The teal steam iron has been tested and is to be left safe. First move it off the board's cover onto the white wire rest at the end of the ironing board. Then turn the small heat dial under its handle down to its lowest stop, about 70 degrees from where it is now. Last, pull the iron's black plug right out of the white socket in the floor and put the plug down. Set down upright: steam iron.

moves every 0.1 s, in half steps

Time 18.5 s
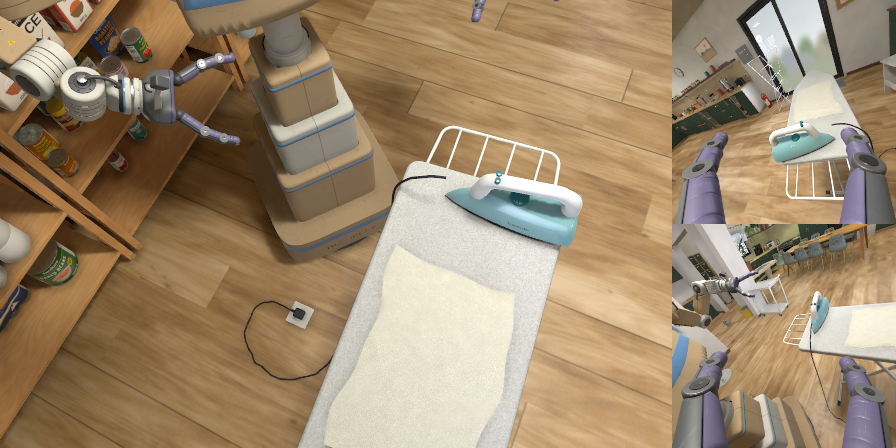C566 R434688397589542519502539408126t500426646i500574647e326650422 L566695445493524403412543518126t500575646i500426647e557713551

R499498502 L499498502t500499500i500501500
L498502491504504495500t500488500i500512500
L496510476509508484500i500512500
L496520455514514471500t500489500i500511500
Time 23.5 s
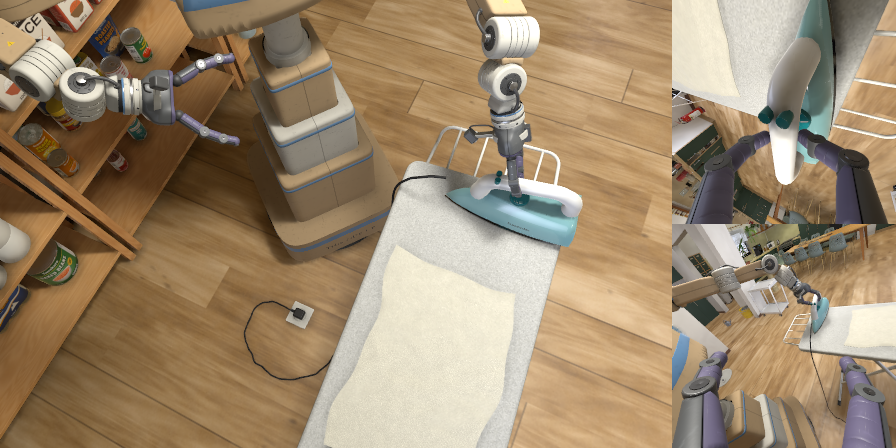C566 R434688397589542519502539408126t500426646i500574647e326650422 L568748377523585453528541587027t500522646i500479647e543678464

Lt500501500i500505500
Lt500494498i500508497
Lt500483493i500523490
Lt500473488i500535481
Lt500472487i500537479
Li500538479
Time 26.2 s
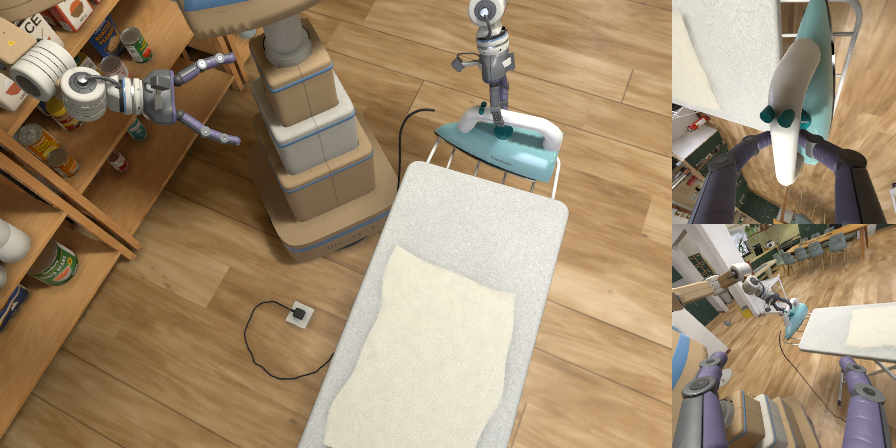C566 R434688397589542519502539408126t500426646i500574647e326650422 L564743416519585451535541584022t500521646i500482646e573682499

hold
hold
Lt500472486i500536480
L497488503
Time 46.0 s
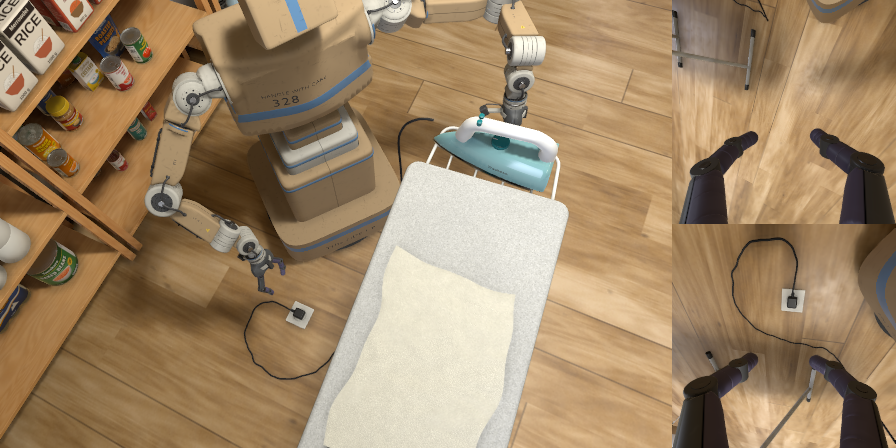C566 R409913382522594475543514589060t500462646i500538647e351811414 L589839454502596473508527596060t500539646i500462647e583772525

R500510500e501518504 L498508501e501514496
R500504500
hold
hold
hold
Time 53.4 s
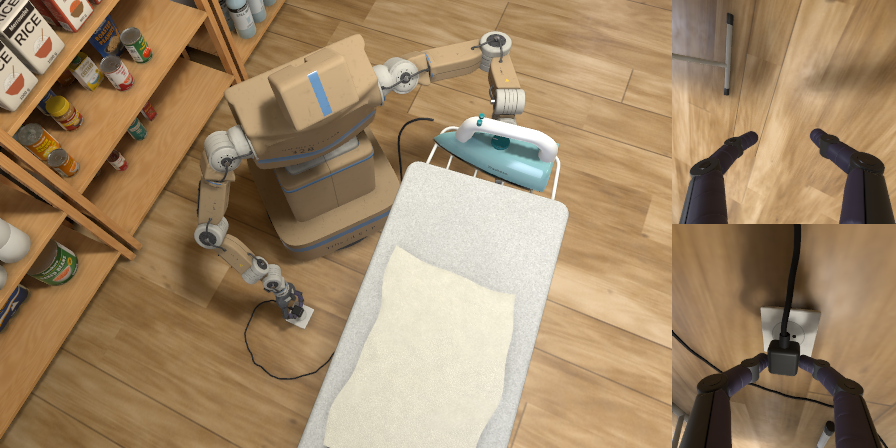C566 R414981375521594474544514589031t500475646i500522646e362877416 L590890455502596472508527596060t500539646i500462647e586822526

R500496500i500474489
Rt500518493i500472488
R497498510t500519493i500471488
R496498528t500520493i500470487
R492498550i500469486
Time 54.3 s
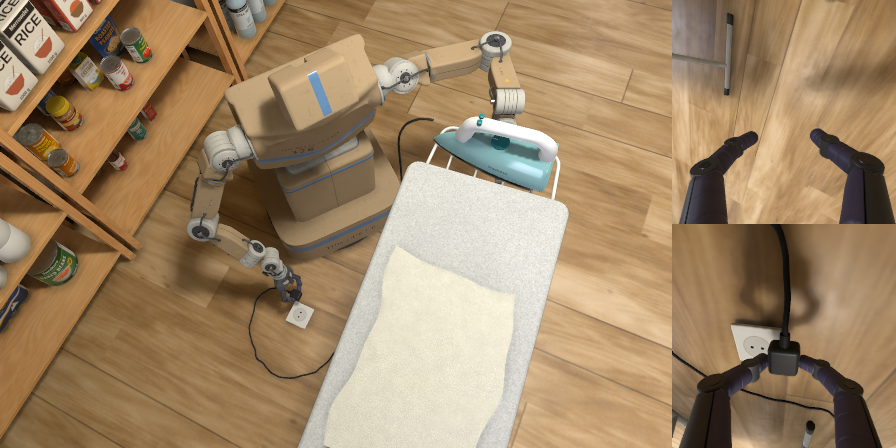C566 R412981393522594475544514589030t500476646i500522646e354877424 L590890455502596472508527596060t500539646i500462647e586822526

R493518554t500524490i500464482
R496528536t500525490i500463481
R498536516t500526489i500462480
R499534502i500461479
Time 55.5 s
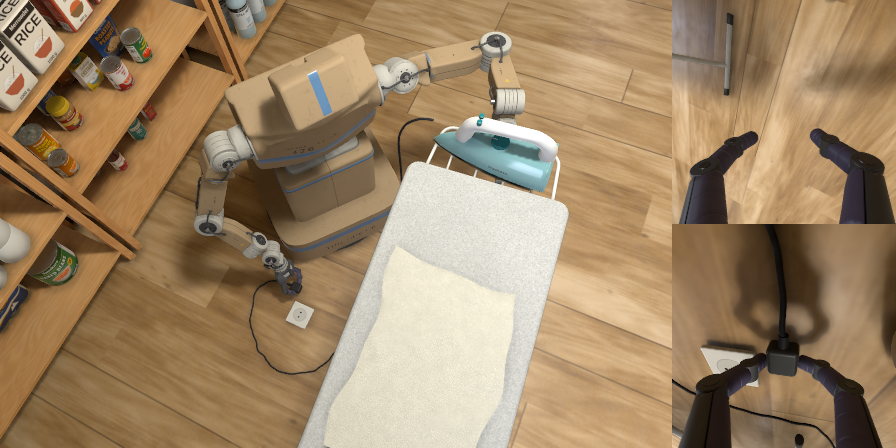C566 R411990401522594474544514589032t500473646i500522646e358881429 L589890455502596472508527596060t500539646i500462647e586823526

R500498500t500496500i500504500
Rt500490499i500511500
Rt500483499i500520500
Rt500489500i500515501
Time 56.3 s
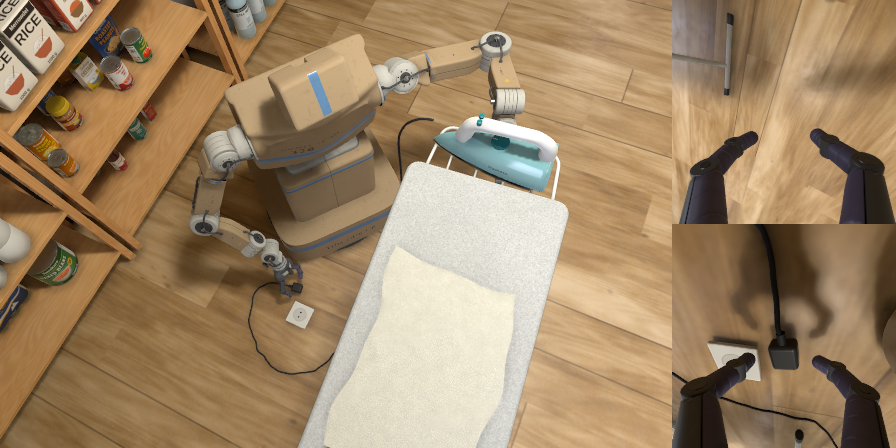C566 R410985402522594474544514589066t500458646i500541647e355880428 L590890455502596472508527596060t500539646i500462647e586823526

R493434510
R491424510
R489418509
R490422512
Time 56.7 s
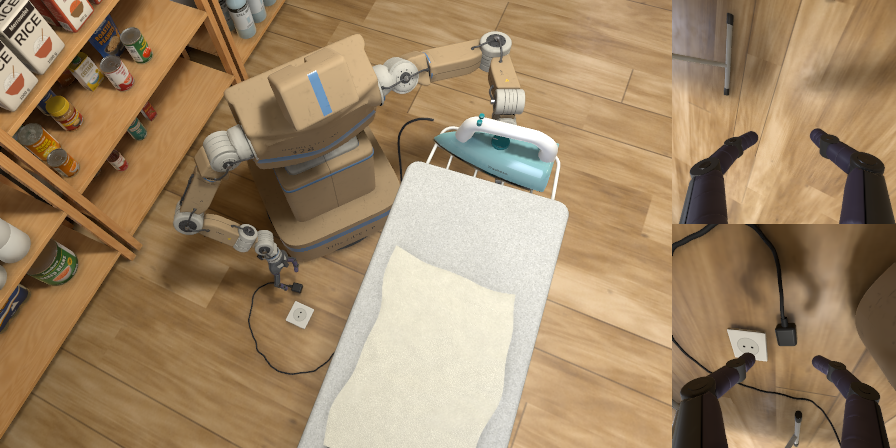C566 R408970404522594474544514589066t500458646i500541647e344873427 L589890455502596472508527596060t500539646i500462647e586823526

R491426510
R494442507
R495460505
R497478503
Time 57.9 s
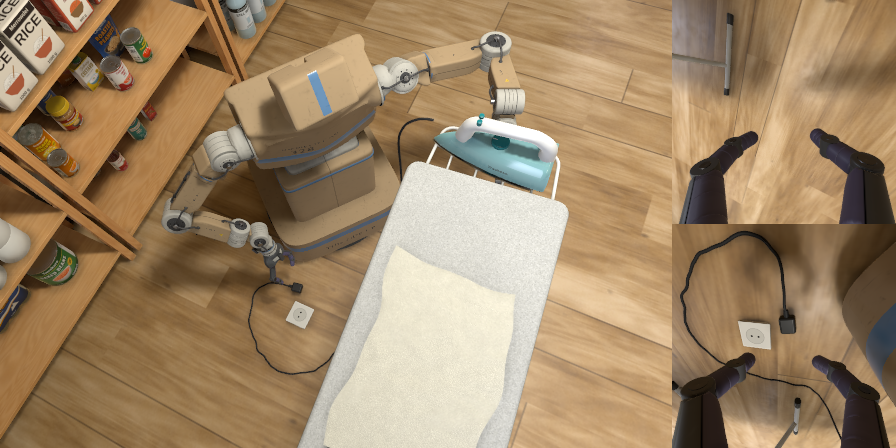C566 R408959405522594474544514589066t500458646i500541647e338866426 L589890455502596472508527596060t500539646i500462647e586823526

R500498500
hold
hold
hold
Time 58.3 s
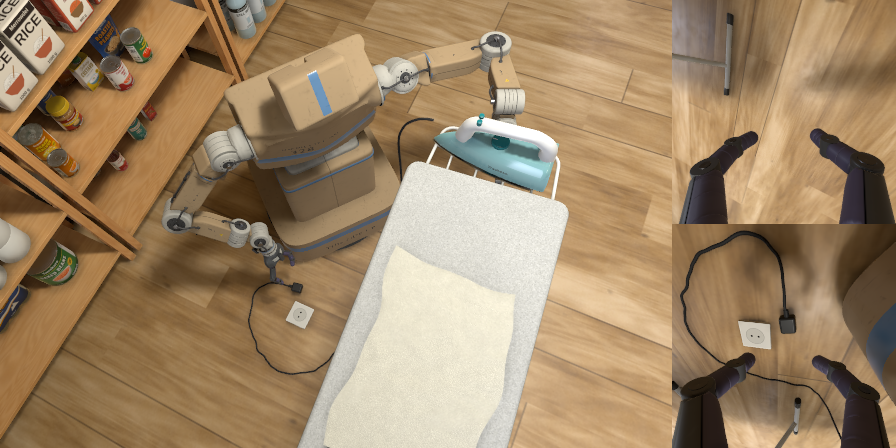C566 R407959405522594474544514589066t500458646i500541647e338866426 L589890455502596472508527596060t500539646i500462647e586823526

hold
hold
hold
hold
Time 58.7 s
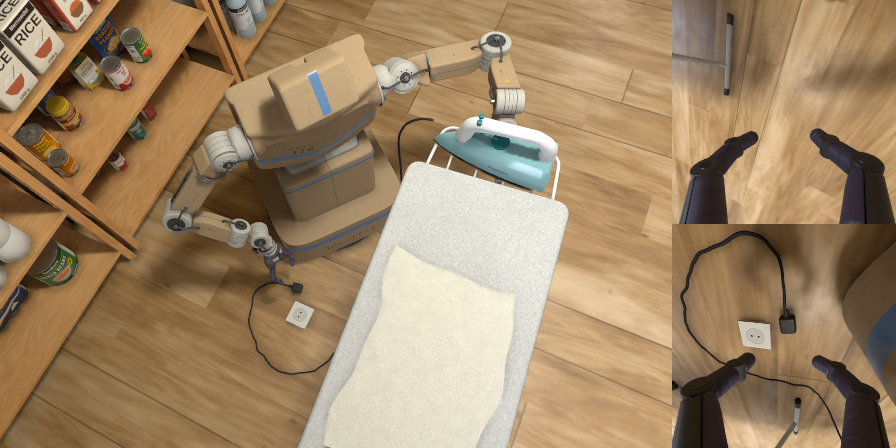C566 R407959405522594474544514589066t500458646i500541647e338866426 L589890455502596472508527596060t500539646i500462647e586823526

done
